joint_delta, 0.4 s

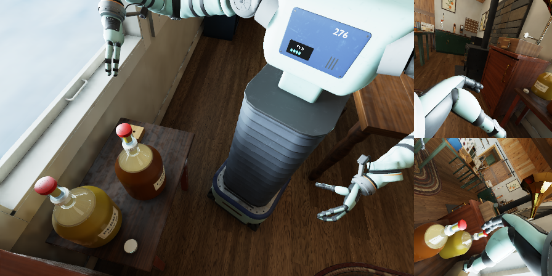R joints 0 66 29 113 116 -85 -11, 414 -422 1102, 34 -1 -94, 67 70 23, 71, tips 13 -2 104, 18 81 106, 3 81 106. L joints -36 40 -12 125 48 -13 53, 270 235 846, 34 -78 -53, -91 -42 3, 81, tips 13 10 103, 18 -89 104, 3 -89 105. Torso joints 300. Base. Camera 680 62 1485, -49 -31 -82, -59 80 5

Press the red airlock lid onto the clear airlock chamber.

R388376709524574455338499t500501500i500499500 L501498499499499499500500 B500500500
